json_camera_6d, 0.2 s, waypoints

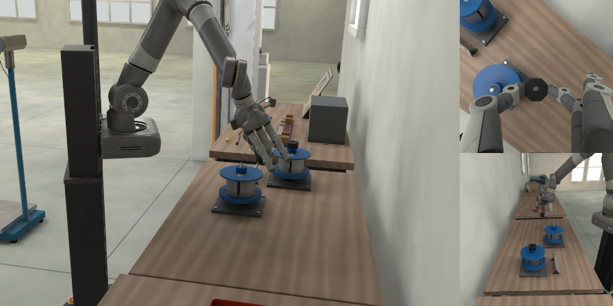R 105 2 1509, 33 85 42, 43 26 -86, 40, tips 0 -33 175, 30 102 174, 0 30 178, -30 96 176. Base. Camera 1508, 4 -95 -31
{"arm": {"position": [0.105, 0.002, 1.509], "rotation": [0.838, -0.468, 0.282, 0.434, 0.255, -0.864], "gripper": 0.040, "thumb": [0.000, -0.033, 0.175], "index": [0.030, 0.102, 0.174], "middle": [0.000, 0.030, 0.178], "ring": [-0.030, 0.096, 0.176]}, "base": [0.000, 0.000, 0.000]}

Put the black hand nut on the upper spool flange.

{"arm": {"position": [0.074, -0.014, 1.554], "rotation": [0.738, -0.519, 0.432, 0.611, 0.240, -0.755], "gripper": 0.025, "thumb": [0.000, -0.013, 0.169], "index": [0.030, 0.108, 0.170], "middle": [0.000, -0.001, 0.166], "ring": [-0.030, 0.096, 0.176]}, "base": [0.000, 0.000, 0.000]}
